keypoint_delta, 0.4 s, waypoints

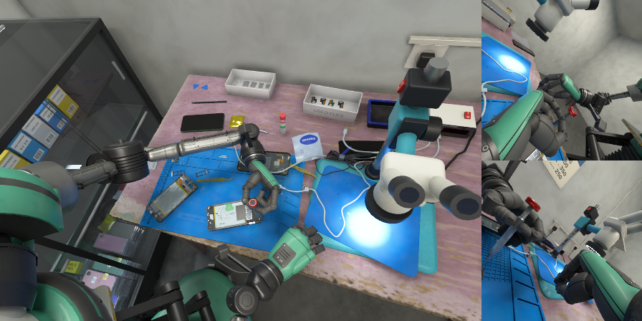R 61 645 171, 49 79 37, 56 -61 56, 0, tips 13 40 123, 21 48 125, 4 50 125, -12 51 122, -28 53 109. L -62 604 221, -45 15 -88, -89 -3 46, 0, tips 18 -38 106, 19 -54 107, 7 -45 63, -10 -43 56, -22 -41 51. Camera 694, -13 84 52, 99 15 0

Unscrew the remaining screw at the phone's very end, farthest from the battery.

R500500499497502499501497505t502504500i500502500m500500500r500500500l500501500 L499503499501501500501501500t502485492i503515489m500501501r500500500l501500501
